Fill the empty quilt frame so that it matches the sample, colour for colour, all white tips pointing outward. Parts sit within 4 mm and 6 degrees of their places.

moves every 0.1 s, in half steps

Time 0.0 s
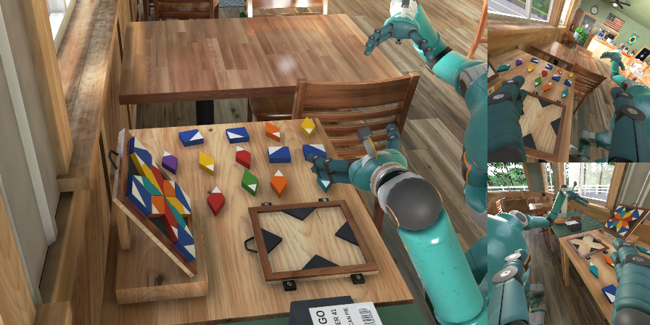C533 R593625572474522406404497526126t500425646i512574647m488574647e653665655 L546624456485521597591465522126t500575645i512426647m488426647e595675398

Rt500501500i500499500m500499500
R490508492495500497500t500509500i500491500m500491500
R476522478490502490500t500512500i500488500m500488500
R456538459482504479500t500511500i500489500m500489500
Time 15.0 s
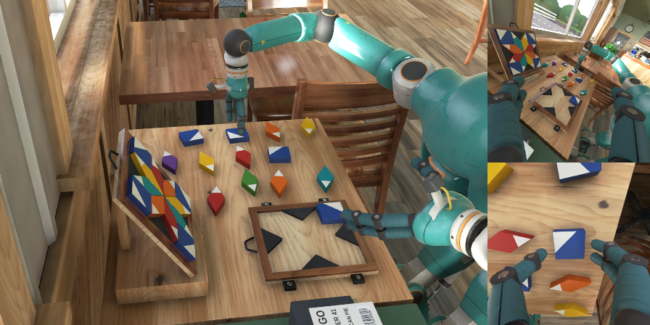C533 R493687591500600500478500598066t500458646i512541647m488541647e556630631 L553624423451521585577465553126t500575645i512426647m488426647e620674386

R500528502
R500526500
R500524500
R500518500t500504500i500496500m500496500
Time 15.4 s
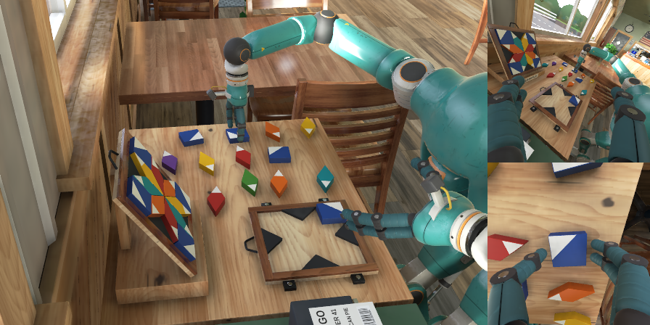C533 R493692591500600500479500598066t500458646i512541647m488541647e556631631 L553624423451521585577465553126t500575645i512426647m488426647e620674386

Rt500505500i500495500m500495500
R500502500t500505500
Rt500505500i500495500m500495500
Rt500505500i500495500m500495500
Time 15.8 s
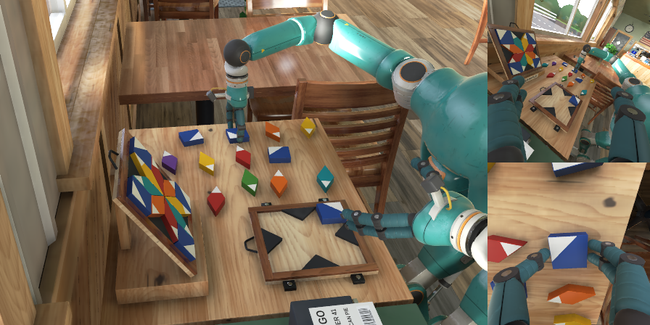C533 R493693591500600500479500598056t500463646i512536647m488536647e556631631 L553624423451521585577465553126t500575645i512426647m488426647e620674386

Rt500505500i500495500m500495500
Rt500501500i500499500m500499500
Rt500504499i500497499m500497499
Rt500508498i500495499m500495499
Rt500510498i500493499m500493499
R500498500
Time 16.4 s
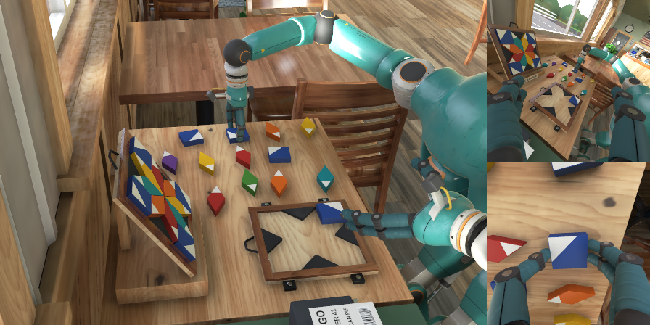C533 R493693591500600500479500598053t500465645i512535647m488535647e556631631 L553624423451521585577465553126t500575645i512426647m488426647e620674386

R500482500i500492499m500492499
R501464496
R504462479i500493499
R510466453
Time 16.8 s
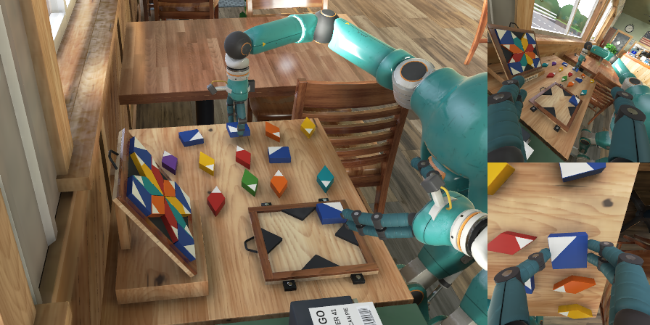C533 R494686588500600500479500598052t500465645i512534647m488534647e556630631 L553624423451521585577465553126t500575645i512426647m488426647e620674386

R515474418
R518482391500502500500e454510460
R521490376e445510447
R523496374500504500500e444516441
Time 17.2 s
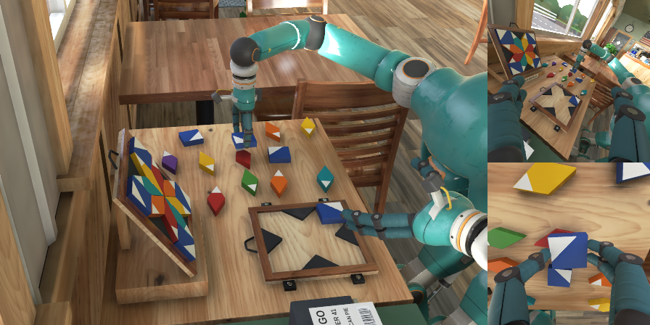C533 R498683564500600500481500598052t500465645i512534647m488534647e547632623 L553625423451521585577465553126t500575645i512426647m488426647e620674386

R525500373e442518431
R523500374500502498500e444514421
R523500374500502498500
R524500369
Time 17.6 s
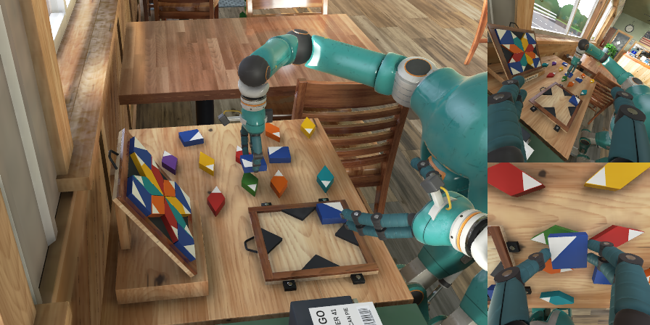C533 R504683535500600500483500598052t500465645i512534647m488534647e534636605 L553625423451521585577465553126t500575645i512426647m488426647e620674386

R523500372498502500500
R523500372498504500500
R523500372
R525500371500502500500
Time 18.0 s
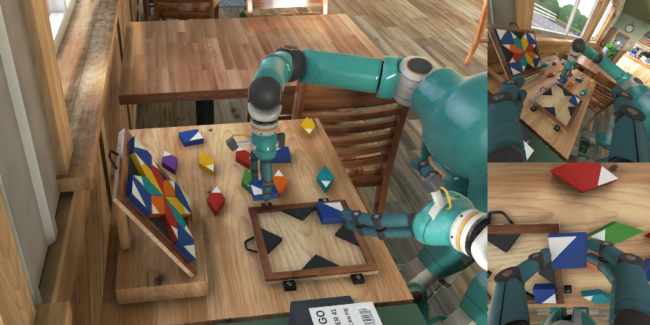C533 R509683507500600500485500599052t500465645i512534647m488534647e526638581 L553624423451521585577465553126t500575645i512426647m488426647e620674386

R525504371500502500500
R523508372
R523512376498502500500
R522514380
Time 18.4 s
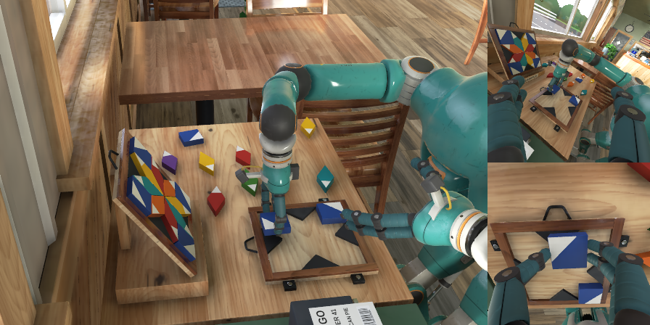C533 R514685479501600500486500599052t500465645i512534647m488534647e527638554 L553624423451521585577465553126t500575645i512426647m488426647e620674386

R521514392498502500500
R518512411
R510508443500502502500
R504506469
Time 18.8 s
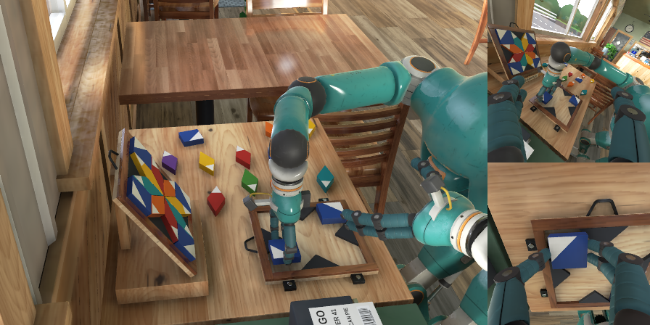C533 R517687462500600501488499599052t500465645i512534647m488534647e533638535 L553624423451521585577465553126t500575645i512426647m488426647e620674386

R502502487498500500500
hold
hold
hold
hold
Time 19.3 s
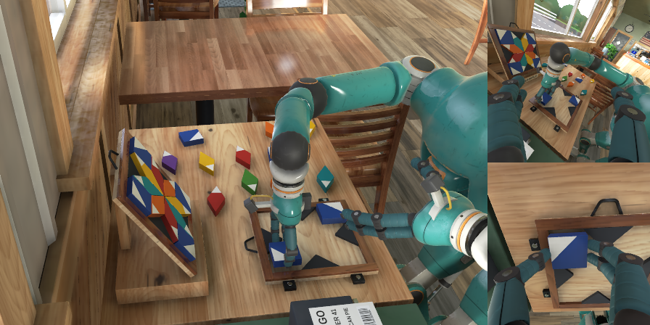C533 R517687461500600500487500599052t500465645i512534647m488534647e534639533 L553624423451521585577465553126t500575645i512426647m488426647e620674386

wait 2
R500502498
R499506496
R499508496
R500510498
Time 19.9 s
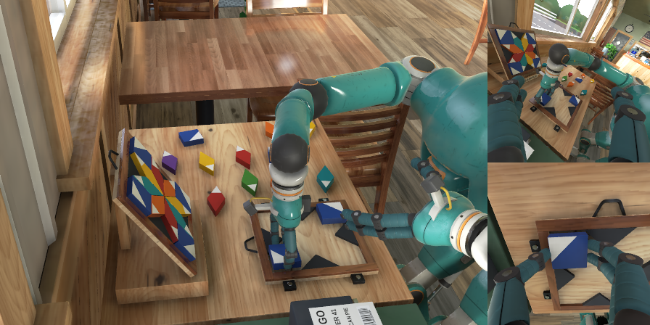C533 R517689461500600500487500599052t500465645i512534647m488534647e534639533 L553624423451521585577465553126t500575645i512426647m488426647e620674386

R500510498
R497510496
R495506495
hold
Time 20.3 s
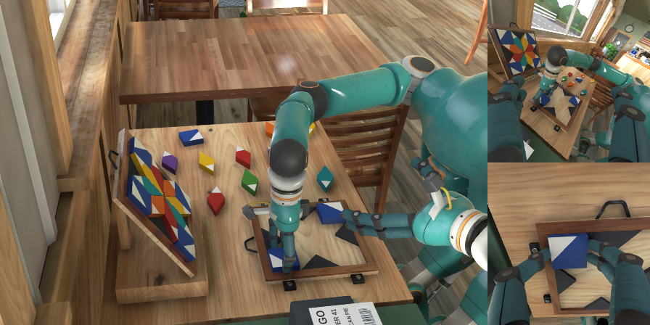C533 R517691460500600500487500599052t500465645i512534647m488534647e535640532 L553624423451521585577465553126t500575645i512426647m488426647e620674386

hold
R500500500
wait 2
Rt500506499i500496499m500496499
R500498500t500501500i500499500m500499500
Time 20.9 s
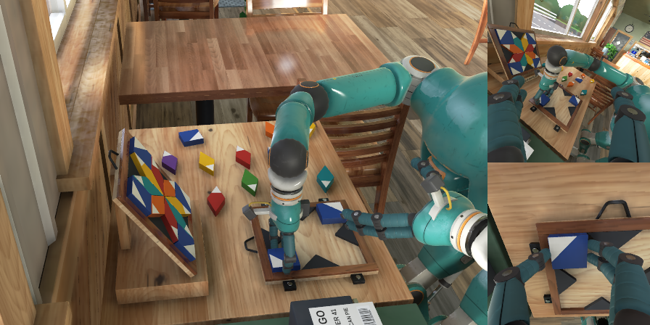C533 R517691460500600500487500599052t500465645i512534647m488534647e535640532 L553624423451521585577465553126t500575645i512426647m488426647e620674386

R500496500t500499500i500501500m500501500
R500492500t500497500i500502500m500502500
R500478500t500496500i500504500m500504500
R501466504t500494500i500506500m500506500
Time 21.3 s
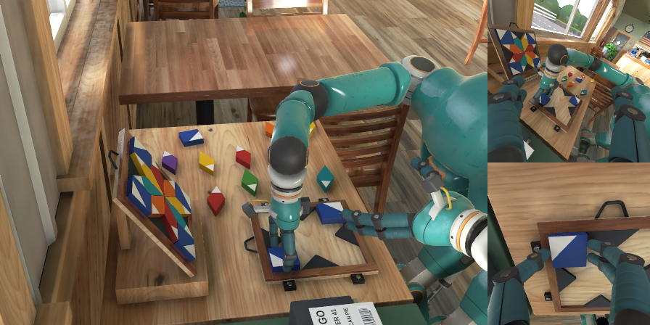C533 R517689460500600500487500599056t500462645i512536647m488536647e535639532 L553624423451521585577465553126t500575645i512426647m488426647e620674386

R500468524
R501476549500502500500t500497500
R504484585
R505488615502502500500
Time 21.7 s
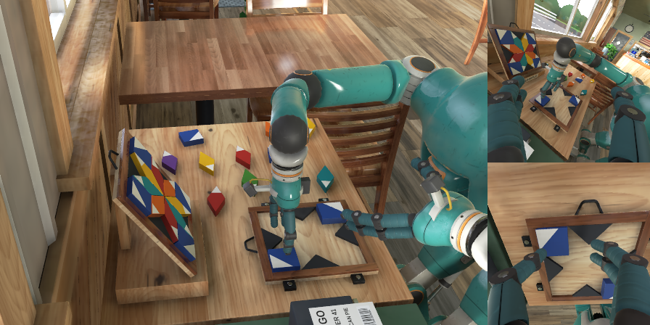C533 R517682470500600500488500599066t500457645i512541647m488541647e530637543 L553625423451521585577465553126t500575645i512426647m488426647e620674386

R506494629
R507498633500502500500e483498636
R507500635
R509500635502502498500
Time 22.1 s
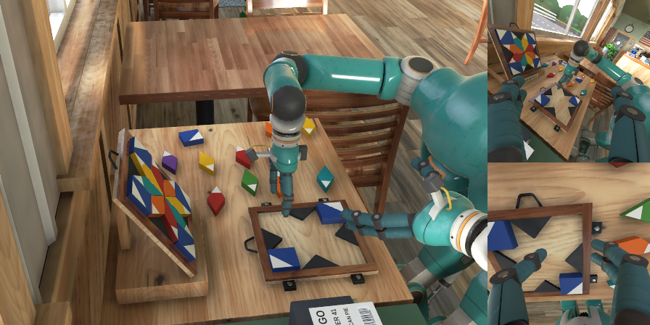C533 R519681499499600499490501599067t500457645i512541647m488541647e526637573 L553624423451521585577465553126t500575645i512426647m488426647e620674386

R507502635502504498500
R507502635
R507504635502502498500
R507506633
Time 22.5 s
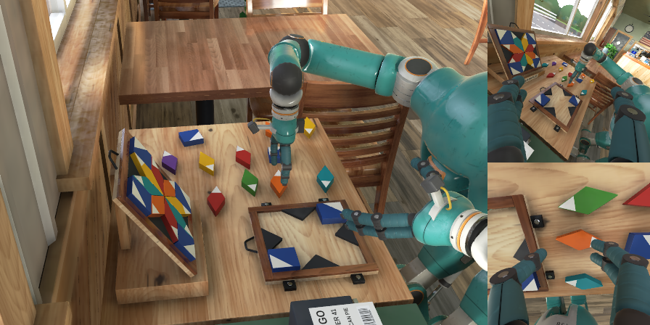C533 R520682529500600500492500600067t500457645i512541647m488541647e532636602 L553624423451521585577465553126t500575645i512426647m488426647e620674386

R506508631502502500500e573474621
R507510625
R507510611500502500500
R505508591
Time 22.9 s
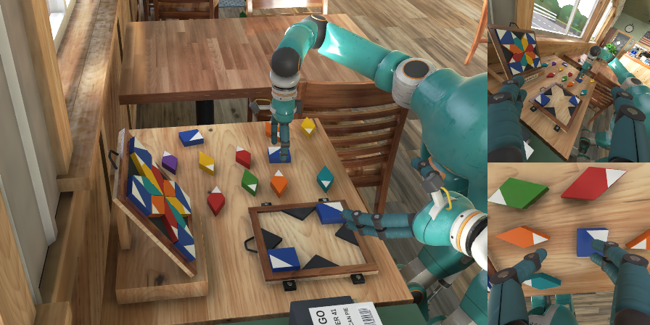C533 R522684553500600500493500600067t500457645i512541647m488541647e549631625 L553624423451521585577465553126t500575645i512426647m488426647e620675386

R503506560502502500500
R502504532
hold
R499500504
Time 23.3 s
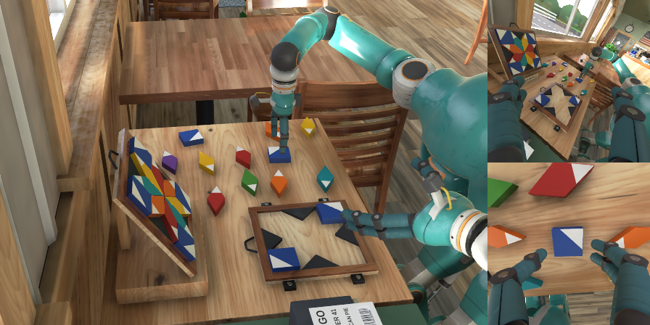C533 R522685565500600500494500600067t500457645i512541647m488541647e557628631 L553624423451521585577465553126t500575645i512426647m488426647e620675386

hold
R500500500
hold
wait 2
R498512498500502498500
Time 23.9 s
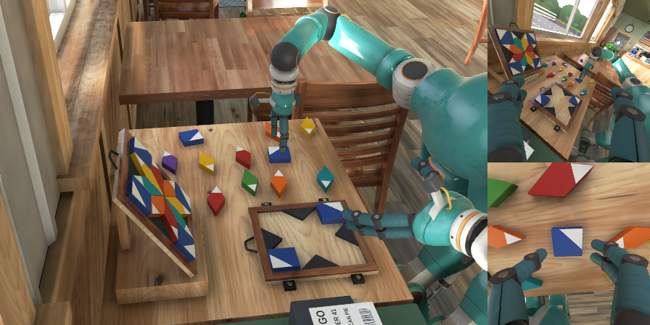C533 R522685565500600500494500600067t500457645i512541647m488541647e557628631 L553624423451521585577465553126t500575645i512426647m488426647e620675386

R495526497500506498500
R497530496
R500528498
R500524500
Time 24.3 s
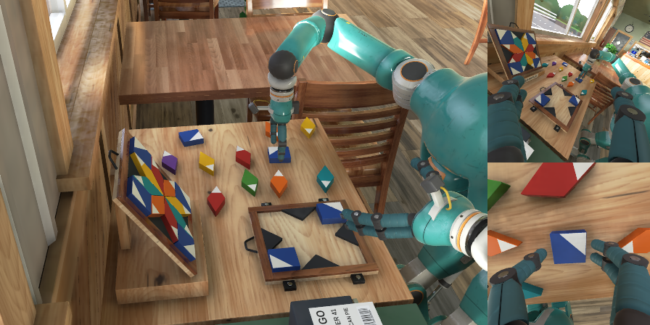C533 R522691565501600500497500600067t500457645i512541647m488541647e555630631 L553624423451521585577465553126t500575645i512426647m488426647e620675386

R500518500t500504500i500496500m500496500
Rt500505500i500495500m500495500
Rt500505500i500495500m500495500
Rt500505500i500495500m500495500
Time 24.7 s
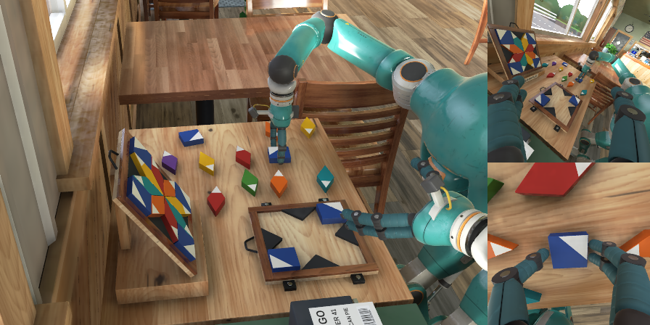C533 R522693565501600500497500600059t500461645i512538647m488538647e555630631 L553624423451521585577465553126t500575645i512426647m488426647e620675386

Rt500505500i500495500m500495500
Rt500505500i500495500m500495500
Rt500501500i500499500m500499500
Rt500504499i500498499m500497499
Rt500508499i500495499m500495499
Rt500510498i500493499m500493499
R500498500
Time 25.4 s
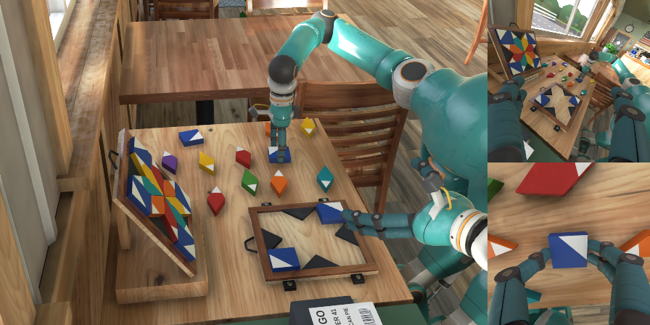C533 R522693565500600500497500600053t500465645i512535646m488535646e555630631 L553624423451521585577465553126t500575645i512426647m488426647e620675386

R500482500i500492499m500492499
R500466498
R496462480
R493466454500498500500
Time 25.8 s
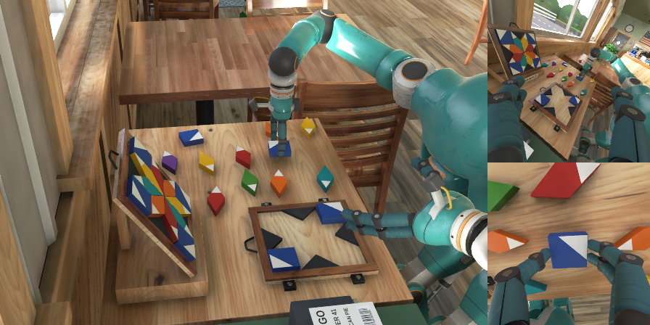C533 R521686562500600500496500600052t500465645i512535646m488535646e554630630 L553624423451521585577465553126t500575645i512426647m488426647e620675386

R489474421500496500500e436516443
R487482397500496500500
R486490381500496500500
R487498376500496500500
